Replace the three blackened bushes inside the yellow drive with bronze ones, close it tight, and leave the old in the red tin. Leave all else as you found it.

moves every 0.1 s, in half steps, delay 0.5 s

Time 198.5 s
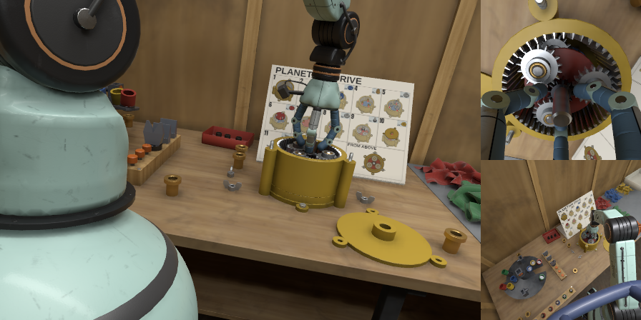C521 R550558437500600500530500595038t500473646i523513646m477513646e501443389

R505440496t500498500i502501500m498501500
R512444481500508500500
R526458464500518500500t500498500i502501500m498501500
R543478439500528500500m498501500
R557494417499536502500t500497500i502502500m497502500
R564506409497542501500m498501500
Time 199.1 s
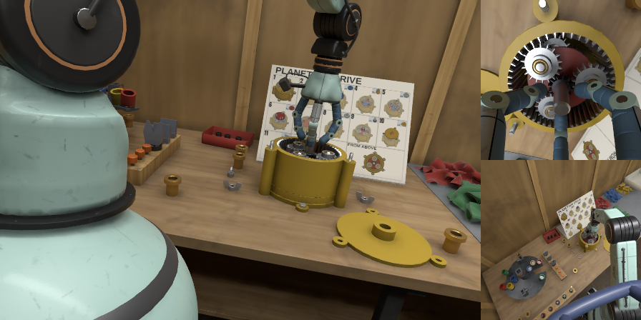C521 R550552437500600500530500595039t500472646i524514646m476514646e500441388

R565518406498546499500t500497500i503502500m497501500
R559542413498546499500i502501500m498501500
R553564421498544499500t500498500i503501500m497501500
R549580428498544499500m498501500
R544582437500542500500t500498500i502501500m498501500
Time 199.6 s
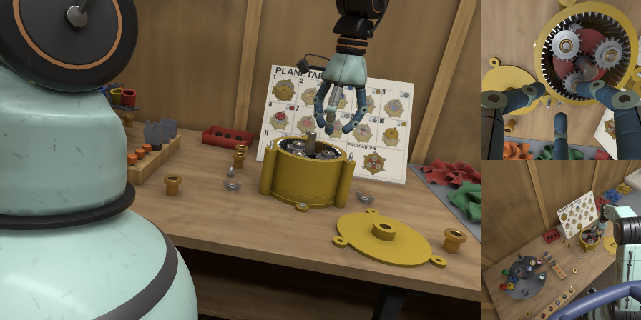C521 R559543425500600501548500588045t500469646i526515646m474515646e501436380

R535572446501536498500m499501500
R528558456499530497500
R520540470498520499500
R514524482500512500500
R505512491
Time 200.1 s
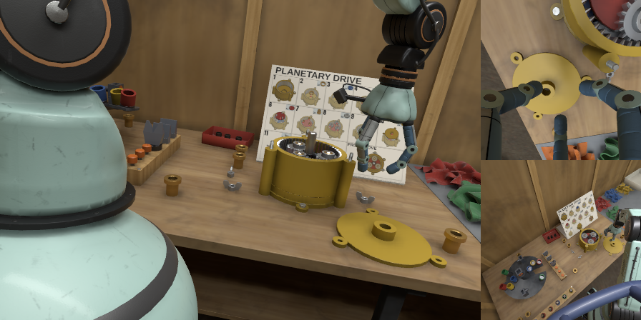C521 R575556402499600500580500560052t500466646i530517647m470517646e513441374

hold
hold
hold
R502510501
R500524500
